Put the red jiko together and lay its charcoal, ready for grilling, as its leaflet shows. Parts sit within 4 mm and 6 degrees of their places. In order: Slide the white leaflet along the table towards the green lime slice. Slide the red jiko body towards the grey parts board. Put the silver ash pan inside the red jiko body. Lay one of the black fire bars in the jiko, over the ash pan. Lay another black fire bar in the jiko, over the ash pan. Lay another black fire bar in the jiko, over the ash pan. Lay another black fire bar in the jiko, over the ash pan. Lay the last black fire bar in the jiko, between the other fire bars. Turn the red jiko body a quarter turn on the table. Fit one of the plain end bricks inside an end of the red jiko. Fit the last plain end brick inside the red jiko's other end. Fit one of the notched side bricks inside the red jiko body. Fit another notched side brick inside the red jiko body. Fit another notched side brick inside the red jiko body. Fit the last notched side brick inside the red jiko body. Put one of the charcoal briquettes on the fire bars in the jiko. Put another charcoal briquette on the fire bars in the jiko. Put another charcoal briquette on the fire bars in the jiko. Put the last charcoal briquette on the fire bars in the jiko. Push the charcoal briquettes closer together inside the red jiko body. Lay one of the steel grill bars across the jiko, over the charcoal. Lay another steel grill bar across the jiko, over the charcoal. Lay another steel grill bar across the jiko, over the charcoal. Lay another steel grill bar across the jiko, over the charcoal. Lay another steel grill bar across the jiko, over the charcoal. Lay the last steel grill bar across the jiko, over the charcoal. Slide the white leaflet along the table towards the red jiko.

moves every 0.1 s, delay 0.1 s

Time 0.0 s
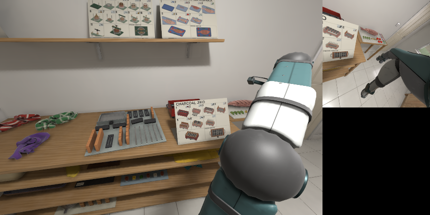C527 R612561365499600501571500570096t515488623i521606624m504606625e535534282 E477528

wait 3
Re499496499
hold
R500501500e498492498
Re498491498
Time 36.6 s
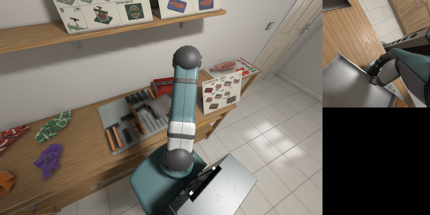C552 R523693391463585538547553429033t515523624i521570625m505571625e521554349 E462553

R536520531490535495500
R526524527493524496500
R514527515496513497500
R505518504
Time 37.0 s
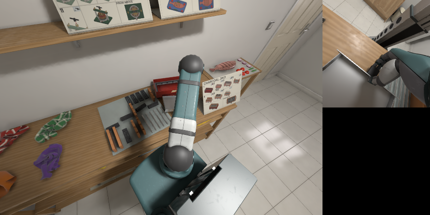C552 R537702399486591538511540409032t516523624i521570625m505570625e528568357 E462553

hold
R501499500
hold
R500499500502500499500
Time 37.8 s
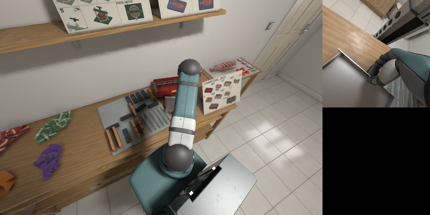C552 R537706402491592538505539408032t516523624i521570625m505570625e528573360 E462553

hold
R498498500
hold
R501499500
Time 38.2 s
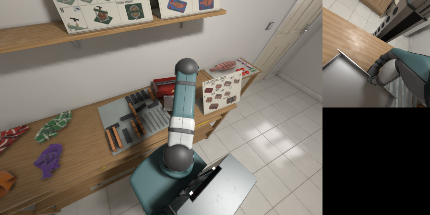C552 R533706402494592540502540408032t516523624i521570625m505570625e525572360 E462553

hold
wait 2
R502499500t499521494
hold
hold
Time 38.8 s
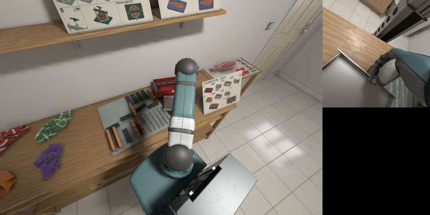C552 R533706403494592540503540408032t515523624i521570625m505570625e525572360 E462553

hold
R502499502501501500500
R503499505
R502499508
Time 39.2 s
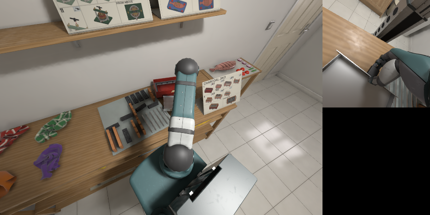C552 R534706403494592540502540408032t514523624i521570625m505571625e525572360 E462553

R501499509
R499498511501499500500
R499498510t502521494
R499499506
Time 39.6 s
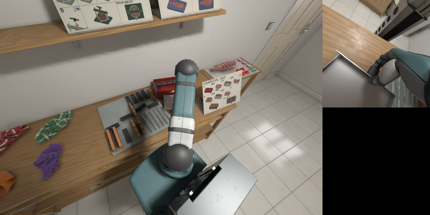C552 R534706407494592539502540408032t514523624i521570625m505571625e525574361 E462553

hold
hold
hold
R498496499
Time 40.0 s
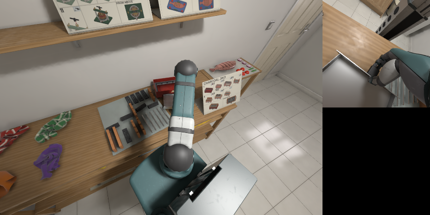C552 R534706408494592540503540408032t514523624i521570625m505571625e525575362 E462553

R496493499500501500500
R494492498499501500500
R494493498499501500500
R497495499
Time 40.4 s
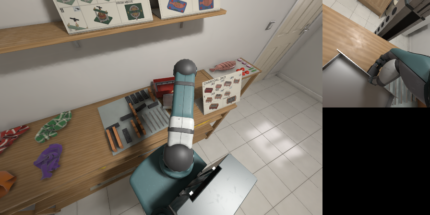C552 R532704408495592538502538408032t514523624i521570625m505571625e524574361 E462553

R499497500500500500500
hold
R501499499
R502499500
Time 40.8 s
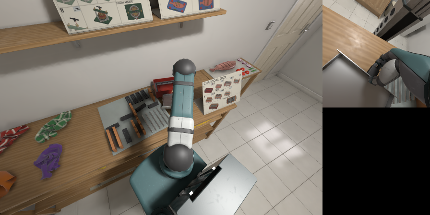C552 R531703408495593537502537407032t514523624i521570625m505571625e523573361 E462553

R504499504502496501500
R505499510502492503500
R507499513501490503500
R508500513501491503500
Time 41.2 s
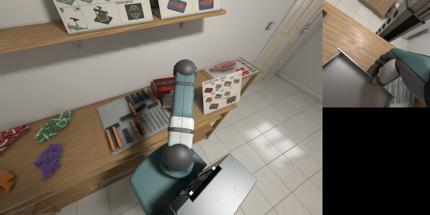C552 R532703410490592537507538408032t515523624i521570625m505571625e524574361 E462553

R507500514501493503500
R506500514501494502500
R503500509
Rt502521494m499495498
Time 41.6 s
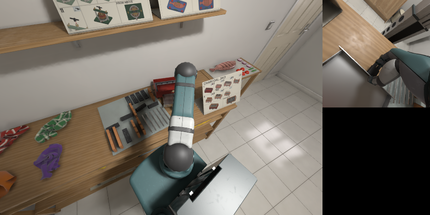C552 R534703416484592535515538409032t515523624i521570625m505570625e526578363 E462553

R501499500
hold
R502499501501499501500
R502499509501497501500
